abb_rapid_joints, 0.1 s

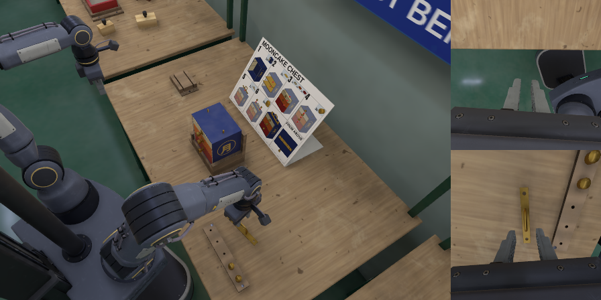R joints 4 10 -15 114 -23 51 91, 363 -351 86, 0 -2 -100, -99 11 0, 32. L joints -16 -1 -9 99 -20 85 -15, 363 269 260, 0 0 -100, -42 -91 0, 16. Torso joints 493. Base. Camera 27 -556 1023, 44 36 -82, 64 -77 0
T_ROB_R: MoveAbsJ [3.9,10.3,-15.3,114.1,-22.8,51.2,91.1], vmax, fine, tool0;
T_ROB_R: g_MoveTo 32.3;
T_ROB_L: MoveAbsJ [-16.3,-1.0,-9.2,98.9,-20.4,84.9,-15.3], vmax, fine, tool0;
T_ROB_L: g_MoveTo 16.1;
Set_torso [492.9];
Set_base [0.0,0.0,0.0];

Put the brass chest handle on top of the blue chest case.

T_ROB_R: MoveAbsJ [6.2,12.0,-16.2,114.0,-20.5,48.7,89.0], vmax, fine, tool0;
